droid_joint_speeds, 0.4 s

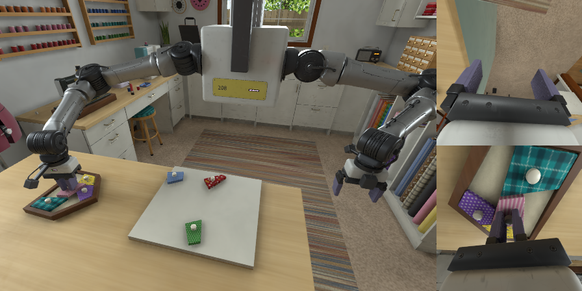R joints 58 71 -77 87 -100 71 -1, 477 -520 888, 0 0 -100, 29 -96 0, 15. L joints 6 85 -29 130 71 -76 44, 320 412 938, 0 0 -100, 0 100 0, 94. Torso joints 467. Base. Camera 873 116 1398, -82 -20 -54, -25 97 1

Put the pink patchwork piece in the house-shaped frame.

[-0.03, -0.01, -0.01, -0.02, -0.01, -0.04, -0.01, 0.90, 0.00, 0.00, 0.00, 0.00, 0.00, 0.00, 0.00, 0.00, 0.000, 0.000, 0.000, 0.000]
